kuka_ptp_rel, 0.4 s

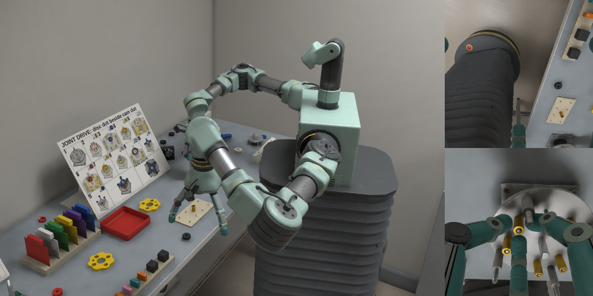R joints 92 41 -98 106 -122 99 -6, 482 -193 91, 0 0 -100, -75 -66 0, 17, tips 0 -16 146, 14 8 147, -14 8 146. L joints 110 78 -82 124 -126 141 15, 330 390 268, 1 0 -100, 94 34 0, 142, tips 0 82 147, 71 -41 147, -71 -41 147. Torso joints 339. Base. Camera 118 1382 1004, 15 -87 -47, -99 -17 1

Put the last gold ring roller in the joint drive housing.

R: PTP_REL {A1 3.54, A2 -0.35, A3 0.86, A4 0.29, A5 2.09, A6 3.05, A7 -1.07}
R: GRIP(16.8)
